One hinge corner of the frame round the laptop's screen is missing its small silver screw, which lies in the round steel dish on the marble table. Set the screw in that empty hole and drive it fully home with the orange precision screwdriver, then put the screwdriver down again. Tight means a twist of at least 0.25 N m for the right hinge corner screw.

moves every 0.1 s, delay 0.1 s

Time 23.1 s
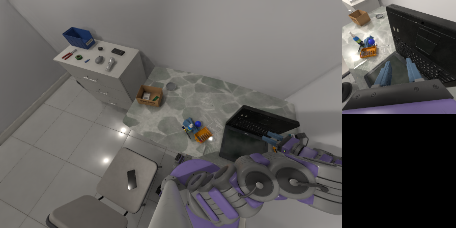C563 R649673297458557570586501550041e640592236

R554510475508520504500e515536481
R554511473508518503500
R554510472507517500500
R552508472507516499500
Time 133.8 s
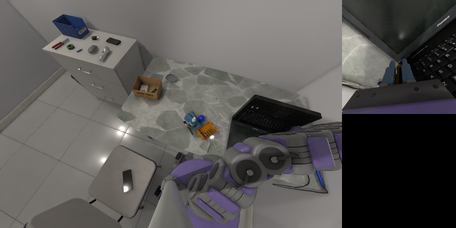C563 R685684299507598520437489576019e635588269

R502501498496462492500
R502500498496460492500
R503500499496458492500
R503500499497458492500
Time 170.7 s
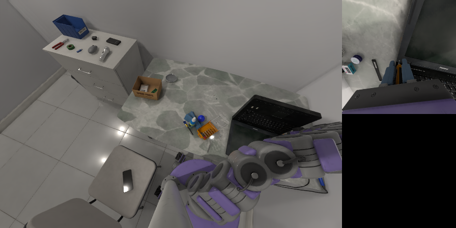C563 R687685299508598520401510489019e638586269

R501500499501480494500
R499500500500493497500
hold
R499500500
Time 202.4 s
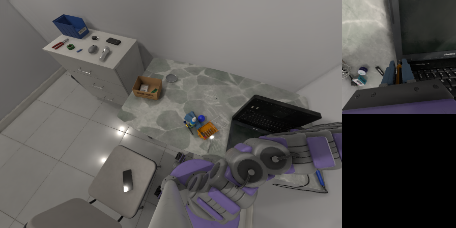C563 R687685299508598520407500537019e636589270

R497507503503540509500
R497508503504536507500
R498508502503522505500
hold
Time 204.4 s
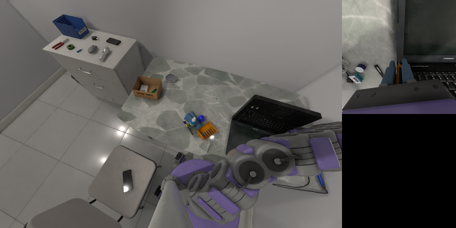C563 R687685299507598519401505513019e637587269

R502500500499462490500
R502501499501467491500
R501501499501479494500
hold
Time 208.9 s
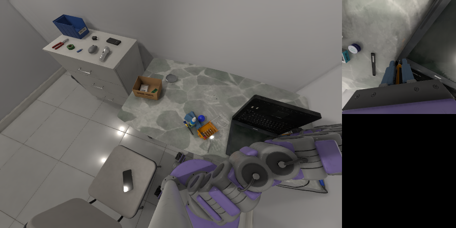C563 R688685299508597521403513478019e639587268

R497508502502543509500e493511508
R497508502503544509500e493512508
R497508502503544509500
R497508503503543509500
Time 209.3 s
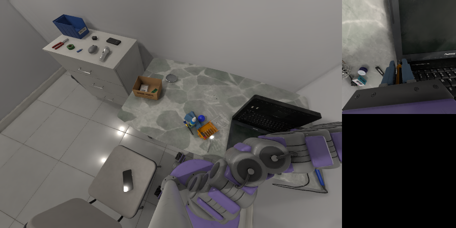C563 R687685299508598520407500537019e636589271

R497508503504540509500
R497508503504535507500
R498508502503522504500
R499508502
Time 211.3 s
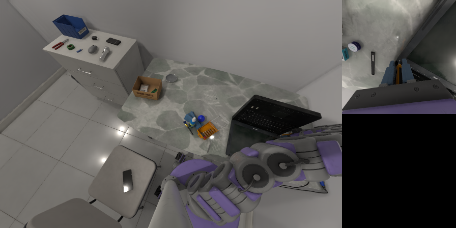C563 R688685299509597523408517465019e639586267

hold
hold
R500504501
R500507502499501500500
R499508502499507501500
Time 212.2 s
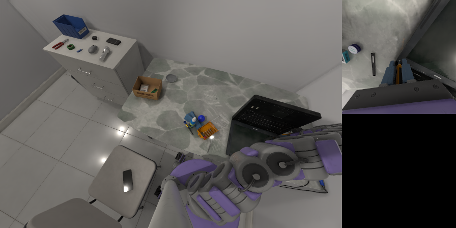C563 R688685299508597521404513475019e639587268

R499508501500519504500
R498508501500520504500
R499508501500520505500
R499508501500516504500
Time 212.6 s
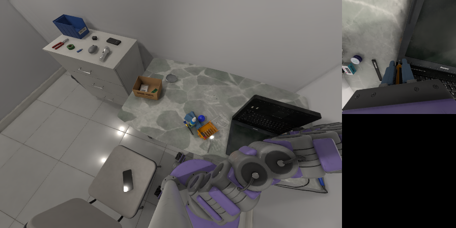C563 R688685299508598520400508501019e639587269

R499508501500511502500
R499508500500508502500
R500508501500508502500
R500508501500508502500
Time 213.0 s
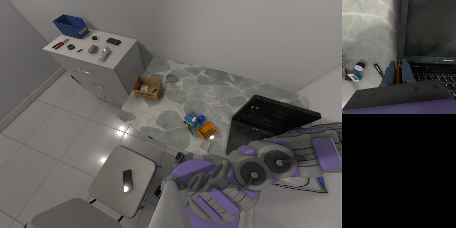C563 R687685299508598520402504517019e638587269

R499508501499508502500
R499508501499508502500
R499508501499508502500
R499508501500508502500
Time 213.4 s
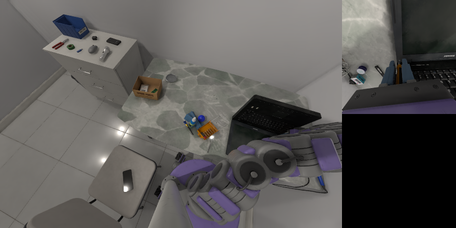C563 R687685299508598520404502527019e638587269

R499508501500508502500
R500508501499508503500
R500508501499509503500
R499508501500514503500
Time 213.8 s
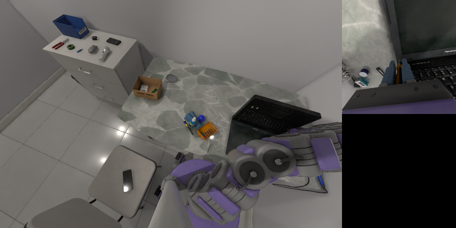C563 R687685299508598520407500536019e638588270

R498508501501518503500
R498508501501520504500e496510506
R499508502501519505500
R499508502500514504500
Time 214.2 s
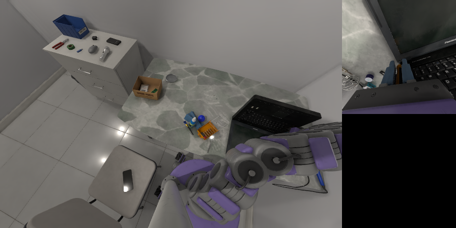C563 R686685300508598520417495556019e636588270

R499508501500510502500
R499508501500508502500
R499508501500507502500
R499508501500507502500
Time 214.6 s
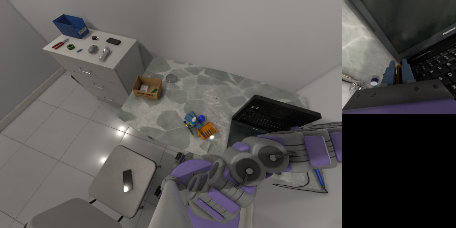C563 R686685300508598520427492567019e636589271

R499508501500508502500
R499508502500511503500
R499508502501513504500
R499508501501510503500
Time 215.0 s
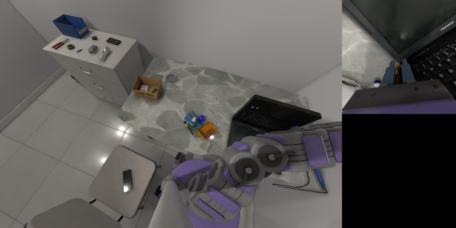C563 R686685300508598520434490575019e635590271

hold
hold
hold
hold
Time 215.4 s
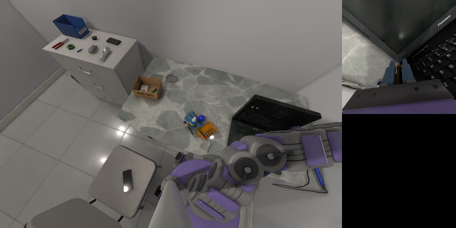C563 R686685300508597521440488579019e635590271

hold
R500504501
R499501500499499500500
R500501499498488498500
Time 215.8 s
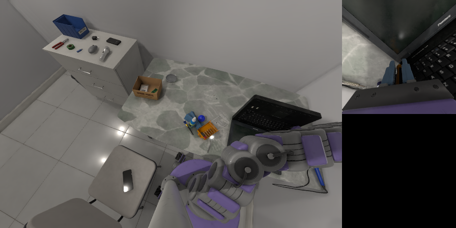C563 R686685300508598521441488580019e635590271

R501501499497476496500
R501501498496468494500
R501501498496464492500
R501501499497463492500
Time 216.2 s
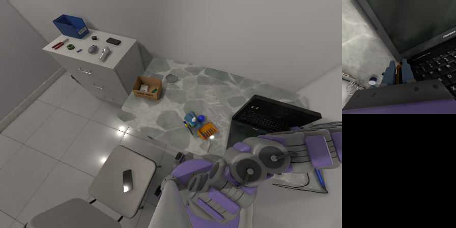C563 R686685299507598519418495557019e636588270

R502501499497462493500
R502500499497461493500
R503500500497462492500
R502501500499465491500
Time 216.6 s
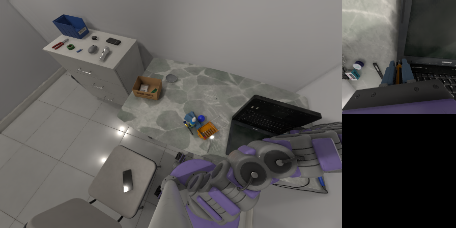C563 R687685299507598520400506504019e638587269

R502501500500469491500
R501501500501481494500
hold
R499501500
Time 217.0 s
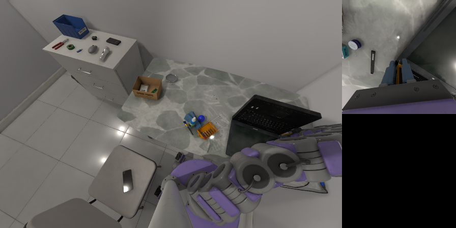C563 R688685299509597523409517463019e639586266

hold
hold
R500504501
R500507501499501501500
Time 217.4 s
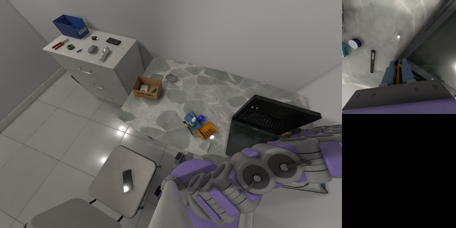C563 R688685299509597524409518462019e639586266

R500508502499507502500
R499507502499513503500
R499507502498516504500
R499508502499517504500
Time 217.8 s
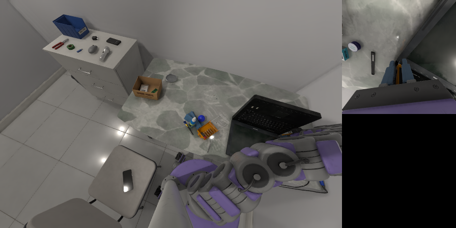C563 R688685299508597522406515470019e640587268

R499508501500518504500
R498508501500519504500
R498508501500520504500
R499508501500520505500
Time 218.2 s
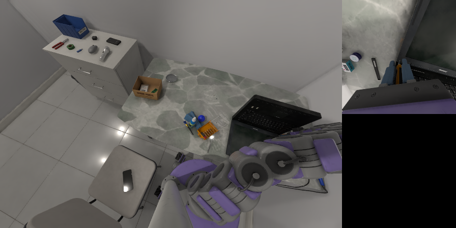C563 R688685299508598520401509494019e639587269

R499508501501521505500
R498508501501520504500
R499508501500516503500
R499508501500511503500e497511507
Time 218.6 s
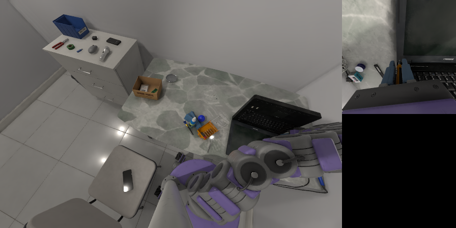C563 R687685299508598520403503522019e638587269

R499508501500509503500e498510506
R499508502500508502500
R499508501499508502500
R499508501499508502500
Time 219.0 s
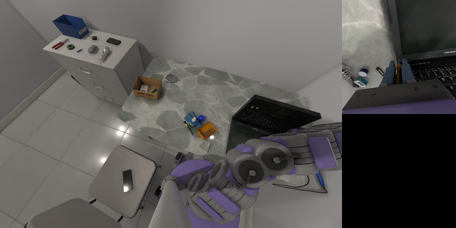C563 R687685299507598520406500534019e638588270

R499508501500508502500
R499508501500508502500
R499508501500508502500
R499508502500508502500
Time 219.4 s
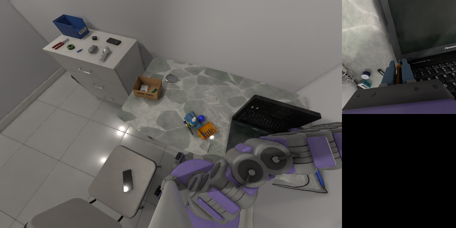C563 R687685299507598520410498543019e637589270

R499508502500508502500
R499507502500509502500
R499508502500513502500
R499508502501517503500
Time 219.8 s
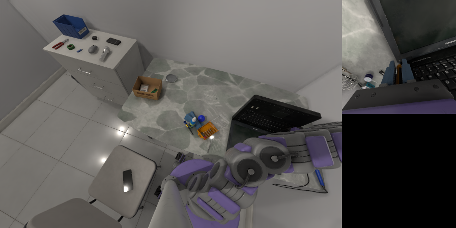C563 R687685300507598520415496552019e637589271

R499508502501518504500
R499508502501517504500
R499508502501514503500
R499508502501509502500
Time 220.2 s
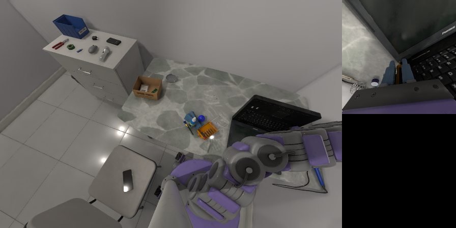C563 R686685300508598519429492570019e636590271

R500508502501507502500
R500508501501507502500
R500508502501507502500
R500508502500506501500
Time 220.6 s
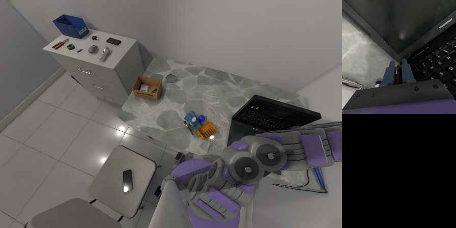C563 R686685300508598520437489577019e635590271

R500508502500504501500
hold
hold
R499504501
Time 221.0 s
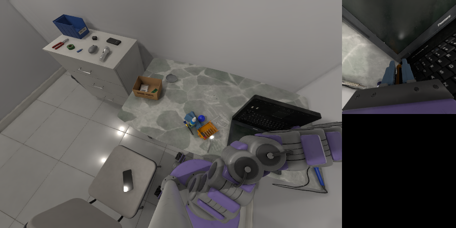C563 R686685300508598521440488579019e635590271

R499501500499499500500
R500500499498488498500
R501500498497476496500
R501500498496468494500
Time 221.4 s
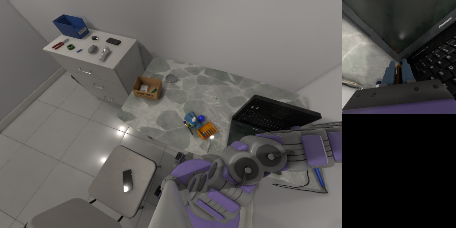C563 R686685300508598520434490575019e635589270

R501500498497464493500
R501500498497463492500
R502500499497462492500
R502500499497461492500
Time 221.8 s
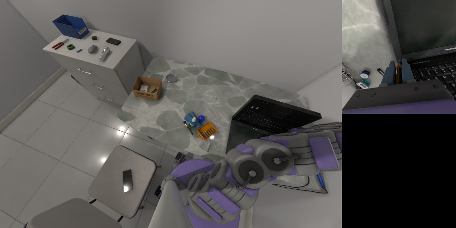C563 R686685299507598519406501533019e637587269

R503500500497462492500
R502500500499465491500
R502500500500470491500
R500500499500482495500
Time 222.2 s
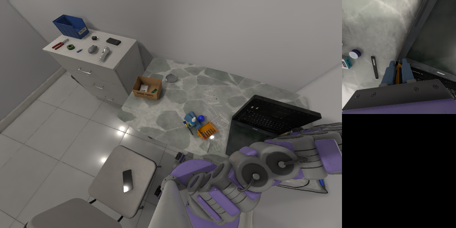C564 R687685299508597521403513478019e638586268

R500500500500493498500
hold
hold
hold
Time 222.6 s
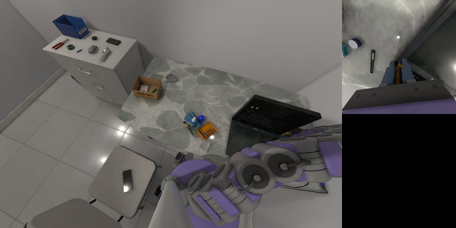C563 R688685299509597523409517462019e639586266

R499504500
R500507501500502500500
R500507501499507502500
R499507502498513504500
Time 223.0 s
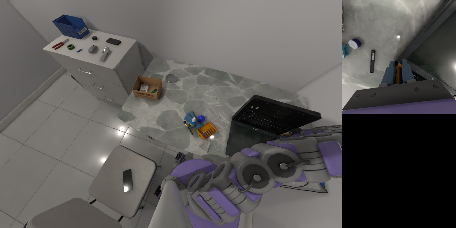C563 R688685299509597524409517463019e639587267

R499507502498516504500
R499507501499517504500
R499507501499518504500
R498508501500519504500
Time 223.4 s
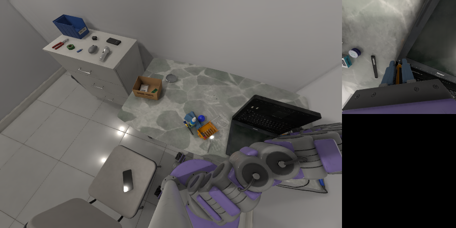C563 R688685299508598521402511484019e639587269

R498508500500520504500
R498508500501520504500
R499508500500515504500
R499507501499510503500
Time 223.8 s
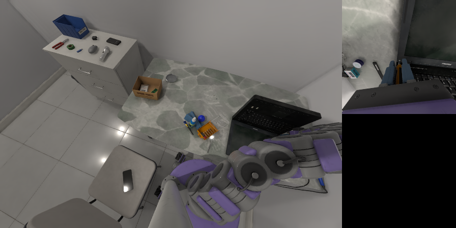C563 R687685299508597521401506511019e639587269

R499508501499508502500e496509506
R499508500500508502500
R499508501500508502500
R499508500499508502500
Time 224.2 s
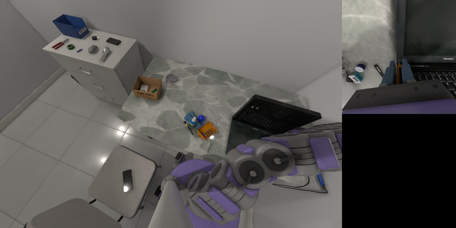C563 R687685299508598520402503521019e638588269

R499507501499508502500
R499508501499508502500
R499508501500508502500
R499508500500508502500
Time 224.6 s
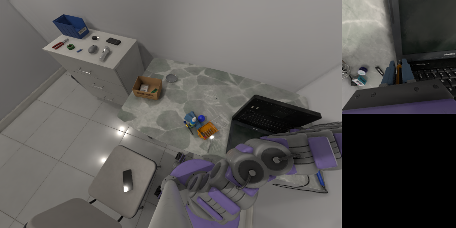C563 R687685299508598520405501531019e637588270

R499508501500508502500
R499508501500509502500
R499508501500513503500
R498507501500518504500
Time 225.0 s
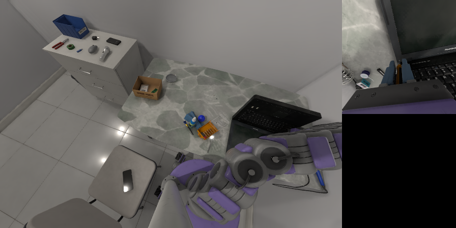C563 R687685299507598520409498541019e637589270

R498507501500520504500
R498508501501519504500
R499508501501514504500
R499507501500510503500
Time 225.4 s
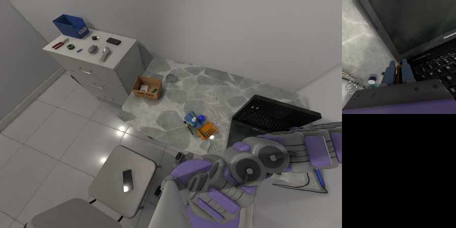C563 R686685300508598520422493563019e636589270

R499507501499508502500
R499507501499507502500
R499507501500507502500
R499508501500507502500
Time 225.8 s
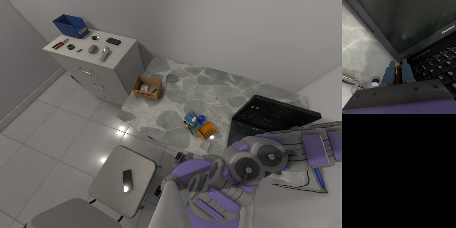C563 R686685300508598520429492570019e635590271

R499508501501511503500
R499508501501513503500
R499508501501510502500
hold
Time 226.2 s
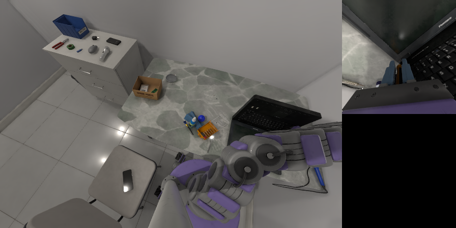C563 R686685300508598521439488579019e635590271

hold
R500504500
R500501500499499501500
R500500499498488498500
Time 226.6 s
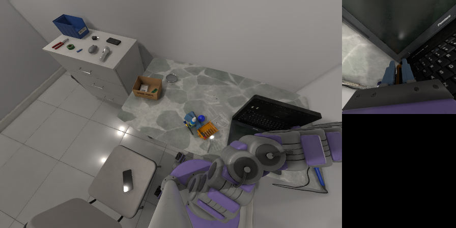C563 R686685300508598520440488579019e634590271

R501500498497476495500
R501500498496468494500
R501500498496464493500
R501500498497462492500
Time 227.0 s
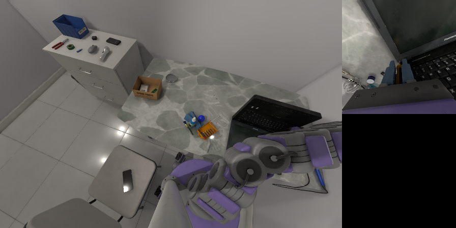C563 R686685299507598519415496552019e635588270

R502500499497461492500
R502500500497462492500
R502500500497463492500
R502500499499465492500
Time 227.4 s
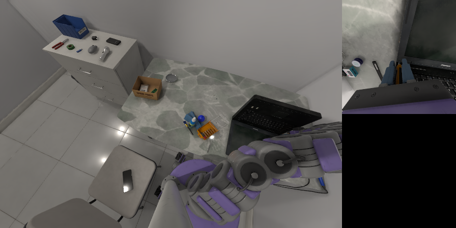C563 R687685299508598520400509497019e637587269

R502500499500469492500
R500500499501481494500
R499500500
hold
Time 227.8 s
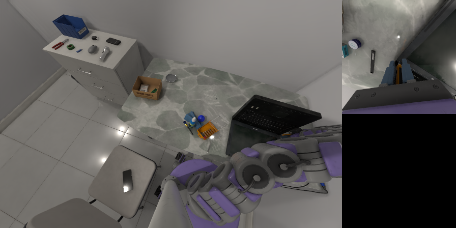C563 R687685299509597524409518462019e638586266

hold
R500504501
R500507501499501500500
R500508501499506502500
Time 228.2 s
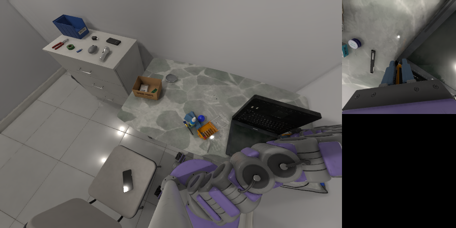C563 R688685299509597524409518462019e639586266

R499508501499513504500
R499508502498516504500
R499508502498517504500
R499508501499518505500
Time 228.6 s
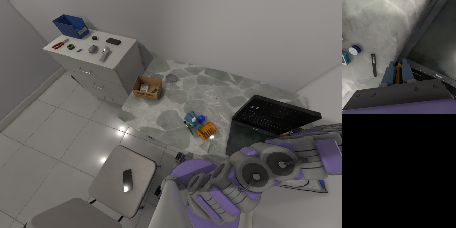C563 R688685299508597521403513478019e639587268

R498508501500519504500
R498508501500520504500
R498508501500520504500
R499508501500515504500
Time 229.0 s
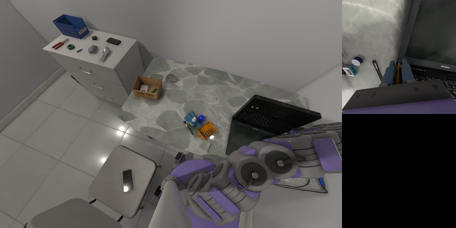C563 R688685299508598520400507505019e639587269

R499508501500511503500
R499508501500509502500
R499508501500508502500e497510506
R499508501500508502500e497510506
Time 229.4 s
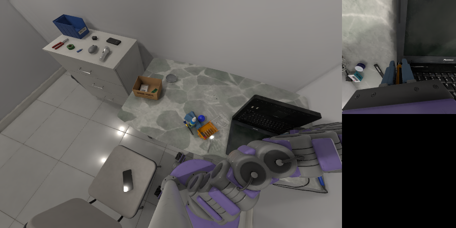C563 R687685299508598520402504519019e638587269

R499508502499508502500e500508507
R499508501499508502500e500506505
R499508501500508502500e500507504
R499508501500508502500
